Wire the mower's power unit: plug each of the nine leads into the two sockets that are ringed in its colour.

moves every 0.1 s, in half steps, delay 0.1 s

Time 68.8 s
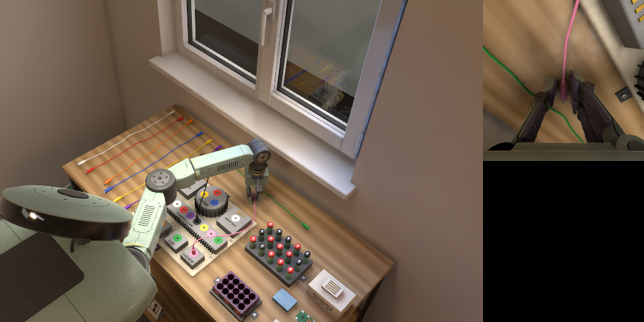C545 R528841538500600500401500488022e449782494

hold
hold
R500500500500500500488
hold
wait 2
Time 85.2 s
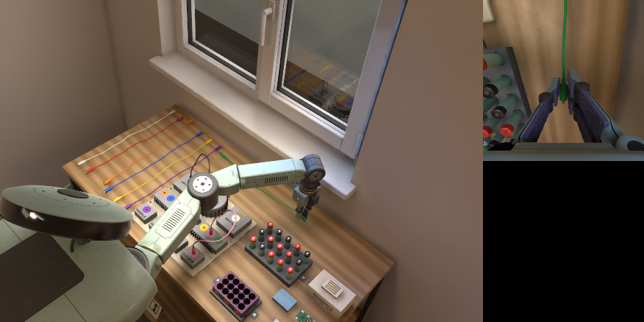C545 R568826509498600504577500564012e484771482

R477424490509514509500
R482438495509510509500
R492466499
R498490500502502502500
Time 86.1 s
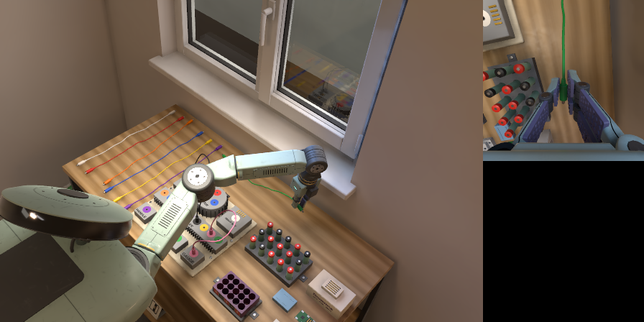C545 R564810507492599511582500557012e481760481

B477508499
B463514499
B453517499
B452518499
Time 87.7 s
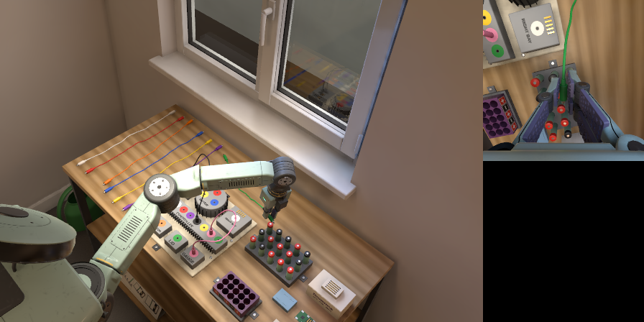C545 R537806493491598516585500553012e455758468

R444412476527530514500
R432420471531534514500
R418436464535538515500e418436498
R403462459539540513500e403464511
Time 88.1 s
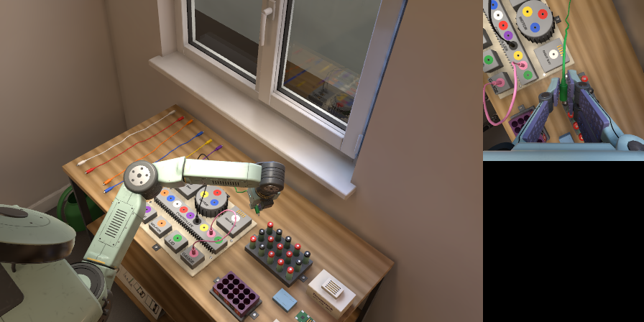C545 R524789487488591539595499531012e443744468

R397490459541540511500e395486517
R401526461542540507500e400516525
R416558466538538503500e416526522
R438588476532532500500e443528518
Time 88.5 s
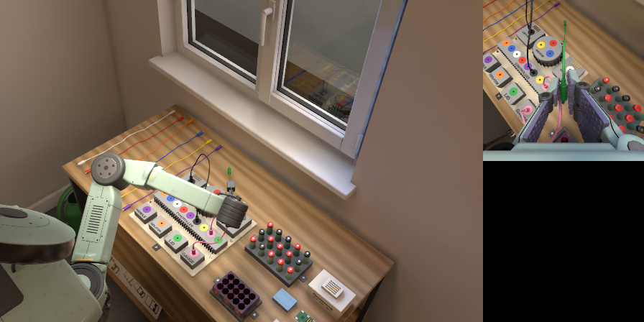C545 R503790478500574568600499501012e422740471

R461606485522522500500
R480620495514514501500
R491616509506508500500
R502592534
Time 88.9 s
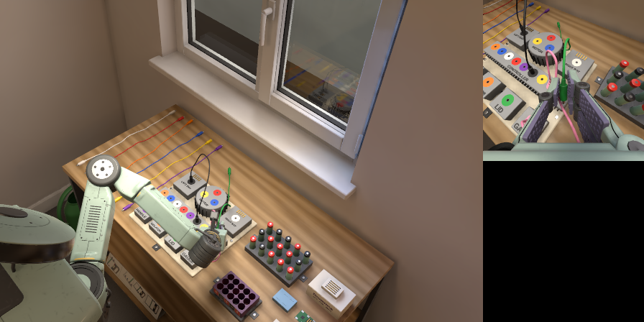C545 R495812476511562578599500485012e415747475

R506560557
R508532559
R507514545500500500500
R504502524
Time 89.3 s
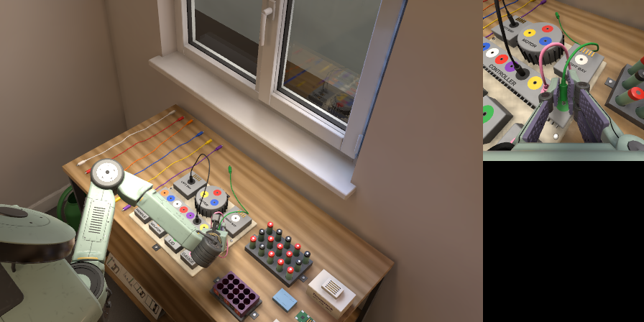C545 R497824487512562578599500485012e414754477

hold
hold
hold
hold
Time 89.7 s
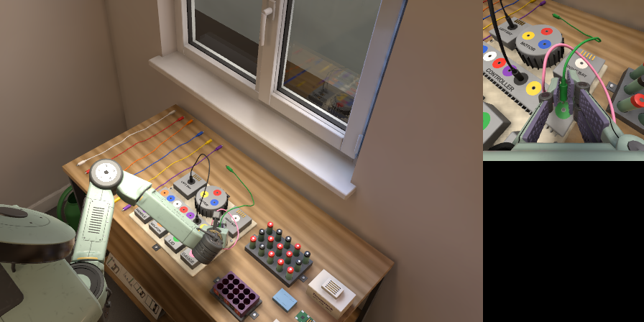C545 R497824489512562578599500484012e413755478

hold
hold
R500508496
R498514494
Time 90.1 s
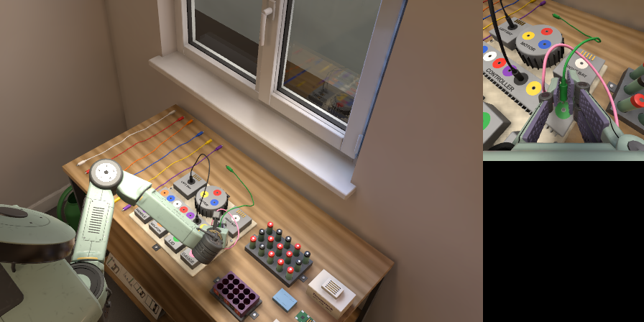C545 R497824489512561578599500485012e413755477

R499514492
R500510494
R500506494
R499504492
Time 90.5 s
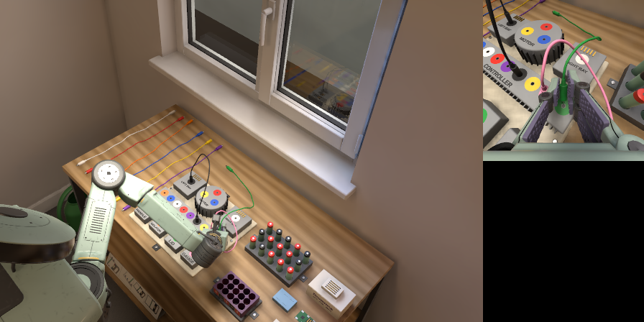C545 R497826487512561578599500485012e414756478

R499504490
R499502492
R497498488
R497498484
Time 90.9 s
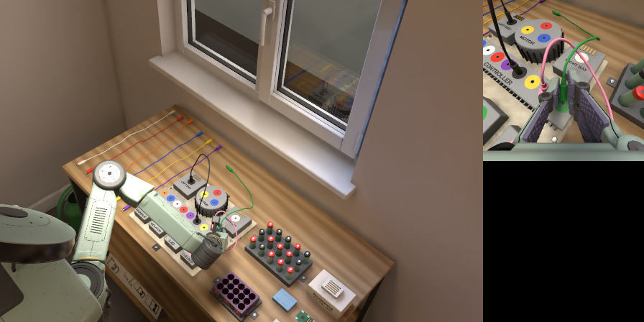C545 R497826486512561578599500485012e415756478

R495498482498500502497
R495500484
R495502484
R497504486
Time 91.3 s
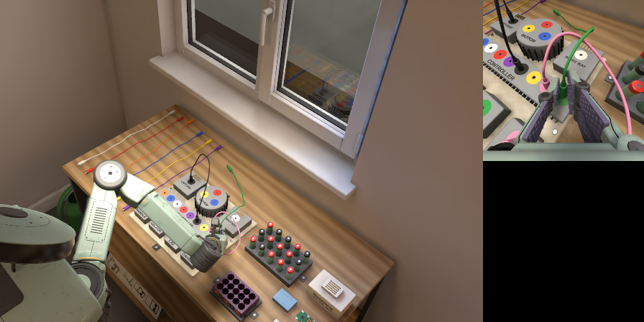C545 R496826483512561578599500484012e416756478

R497504490
hold
hold
hold
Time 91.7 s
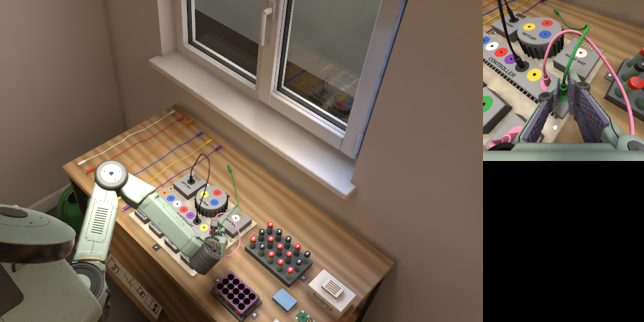C545 R496826482512561578599500485012e416756478

hold
R498504498498500502494
R500504498498500502494
R500504500498500502494
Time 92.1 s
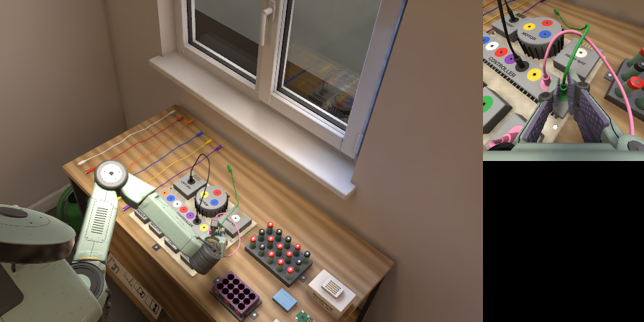C545 R496826482512561578599500485012e417756478

hold
R498504500498500500500
hold
R498506498
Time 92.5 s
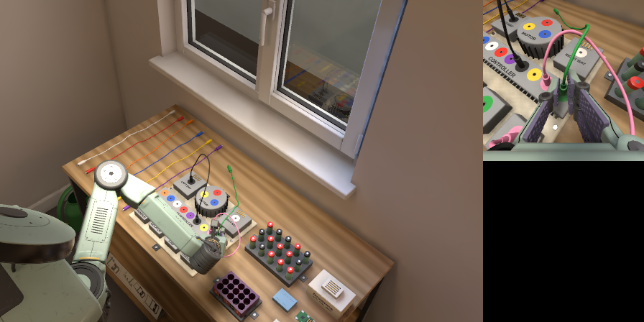C545 R496826482513561578599500484011e416756478

R500510498
R500512498
R500514500
R498518500
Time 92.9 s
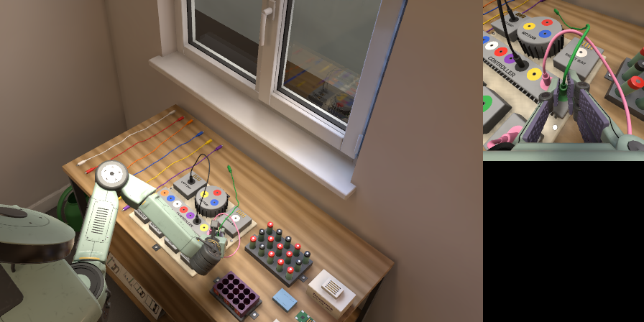C545 R496826481512561579599500485011e417756478

R498520500
R500520500
hold
R500510500
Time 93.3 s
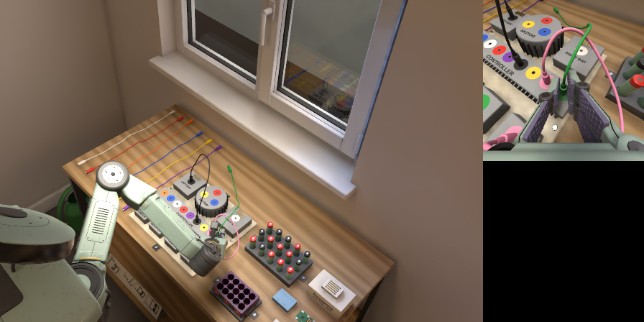C545 R496828482512561579599500485011e417757478

R498504500
R498500500
hold
hold
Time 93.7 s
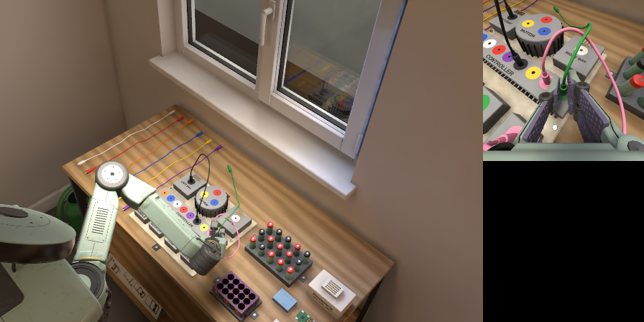C545 R496828482513561578599500484011e417757478

R500500500500500500511
hold
hold
hold
hold
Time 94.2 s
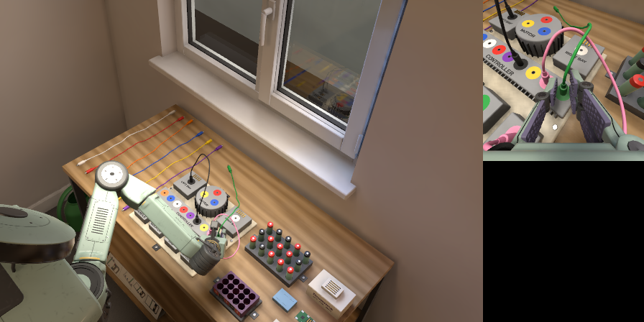C545 R496827482513561578599500484023e416757478

hold
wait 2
R495476480500502500505e503482492
R493446459e499464488
R493416457498508500500e477450482
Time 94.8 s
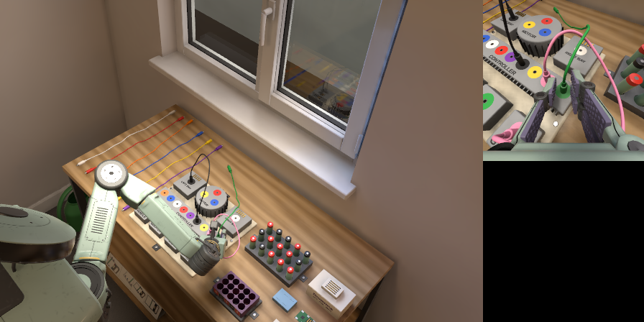C545 R495822477513561578599500483027e416753477

R494400470494514502500e451456482
R497388488494520504500e430488493
R500386504492524503500e418500494
R501382516492528503500e415494486
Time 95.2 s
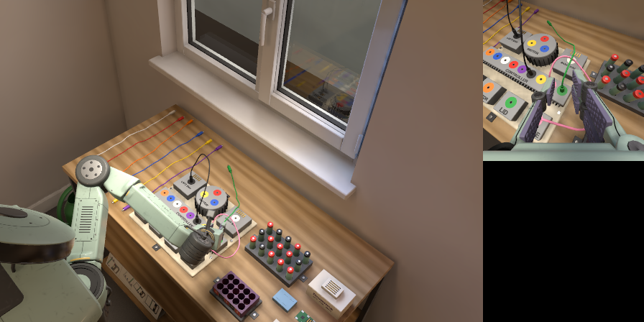C545 R494799474523566572595500470028e403748475

R503384520492530503500
R504392528490538505500
R505402540487548507500
R506430555485558509500
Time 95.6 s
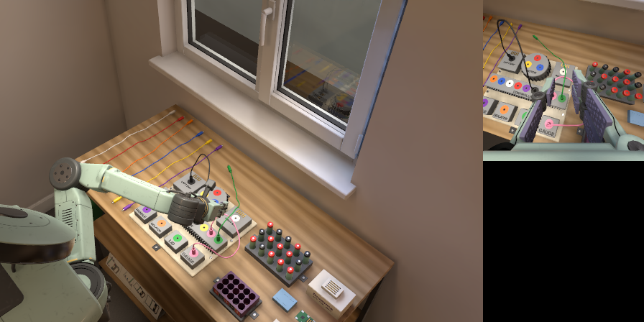C545 R495778478536571560586501449028e391748472

R508466561485564513500
R509488567487568515500e489552513
R511496567489568517500
R512500563493566520500
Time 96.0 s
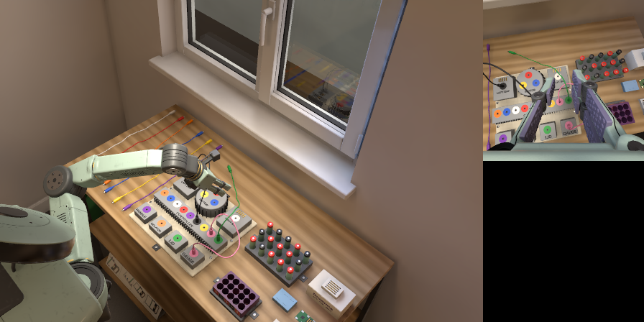C545 R497771493550582527547500412028e385760475

R512502561495566520500
R512502563499566520500
R510502563501566520500
R510500561503566520500
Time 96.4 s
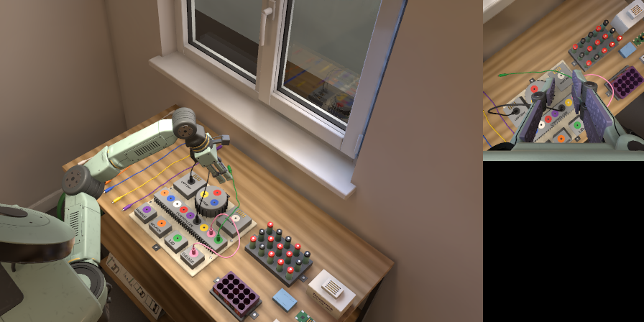C545 R499771505545589503506500400028e395762478

R510500557507562521500
R508500551509556519500
R507500541509544515500
R504500526505526508500
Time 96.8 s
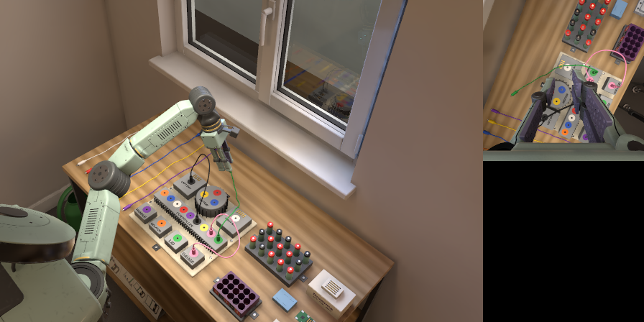C545 R501771516531594488463500407028e415758478

hold
hold
hold
R494498506506512504500
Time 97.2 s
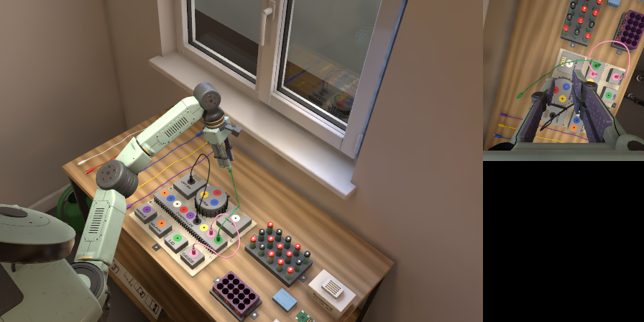C545 R501771518527595487456501410028e421756478

R487500511505524508500
R491500507504518506500
hold
hold
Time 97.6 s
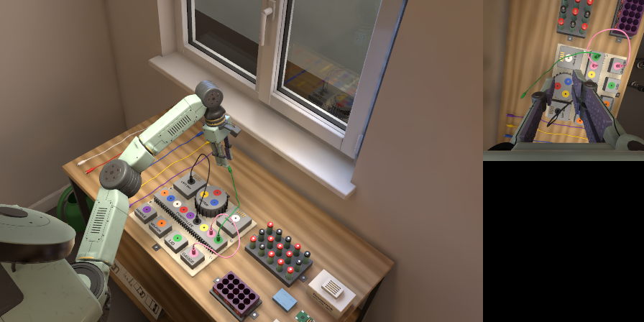C545 R500771520522597487445501416027e424754477

B501500500
B508504500
B519512501
B532520502
B543526502
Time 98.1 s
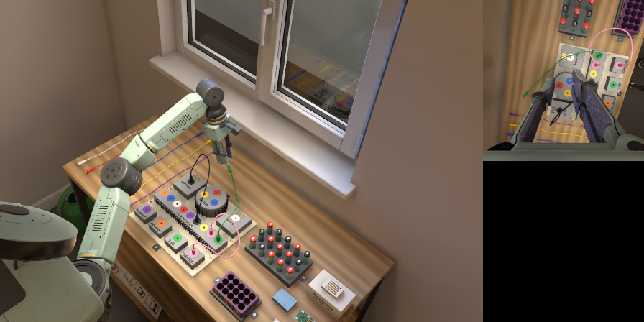C545 R500771523522597488446502416028e425754481

B548529502
B549530502
B545528502
B538523502
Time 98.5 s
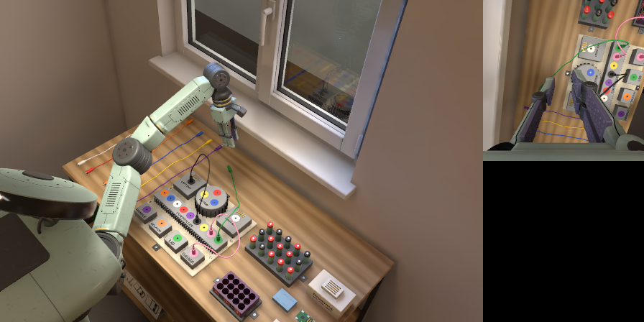C545 R505771550522597488446502416028e430754509

B527516501
B513508501
hold
hold
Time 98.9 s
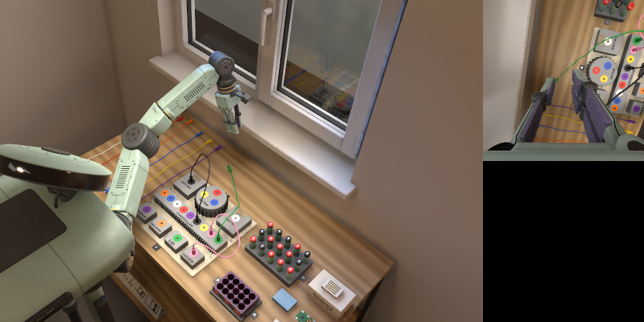C545 R507772562522597487447501416028e432754518

hold
hold
hold
hold
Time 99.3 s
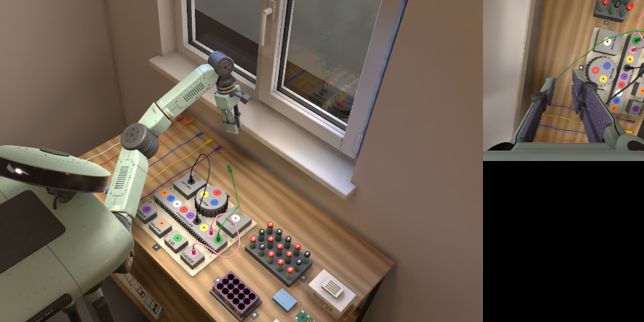C545 R506771561522597488447502415028e431754517

hold
hold
R497504510504518506500
R494512522509538511500
R496540530513550513500
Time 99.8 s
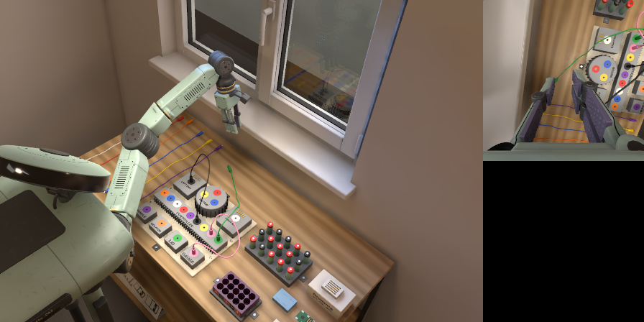C545 R506772562520597488442502418028e433753517

R494570532515554515500
R494598528515544511500e487530513
R497614520512532507500e467540518
R495622516510526505500
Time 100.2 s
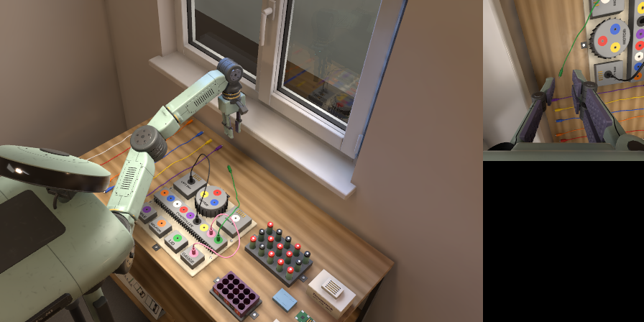C545 R505785568507599493417502444028e437757517

R497624514508524505500
R499618514508520503500
R499620514508520503500
R497610512506518502500
